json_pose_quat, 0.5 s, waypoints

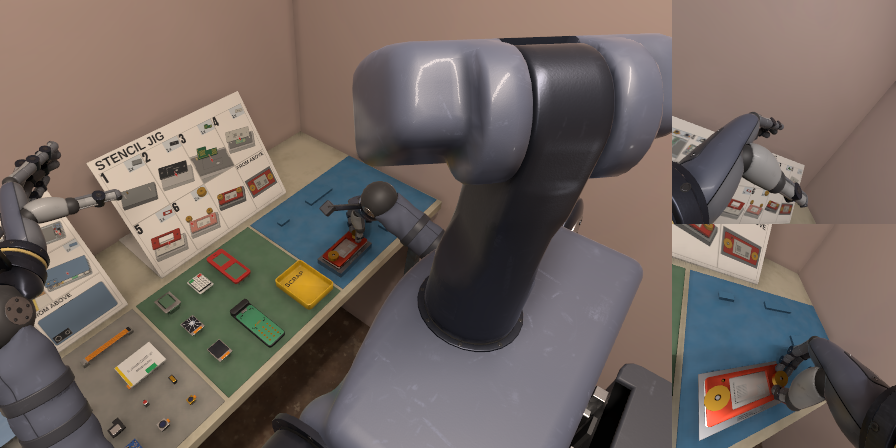R 448 -392 47, 0 1 -100, 76 -65 0, 19, tips 15 30 124, 24 64 125, 6 64 125, -10 43 56, -22 42 51. L 586 75 441, 18 -98 -9, -95 -15 -29, 96, tips 15 12 123, 21 -106 124, 4 -106 125, -13 -107 122, -28 -104 102. Base. Camera -1 224 824, 46 -55 -70, -77 -64 0
{"right": {"position": [0.448, -0.392, 0.047], "rotation": [0.004, -0.908, -0.419, -0.004], "gripper": 0.019, "thumb": [0.015, 0.030, 0.124], "index": [0.024, 0.064, 0.125], "middle": [0.006, 0.064, 0.125], "ring": [-0.010, 0.043, 0.056], "little": [-0.022, 0.042, 0.051]}, "left": {"position": [0.586, 0.075, 0.441], "rotation": [0.352, 0.492, -0.549, 0.577], "gripper": 0.096, "thumb": [0.015, 0.012, 0.123], "index": [0.021, -0.106, 0.124], "middle": [0.004, -0.106, 0.125], "ring": [-0.013, -0.107, 0.122], "little": [-0.028, -0.104, 0.102]}, "base": [0.000, 0.000, 0.000]}

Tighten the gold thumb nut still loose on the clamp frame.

{"right": {"position": [0.448, -0.392, 0.048], "rotation": [-0.002, -0.948, -0.317, -0.001], "gripper": 0.004, "thumb": [0.017, 0.039, 0.122], "index": [0.024, 0.061, 0.124], "middle": [0.006, 0.059, 0.124], "little": [-0.022, 0.041, 0.051]}, "left": {"position": [0.587, 0.075, 0.441]}}
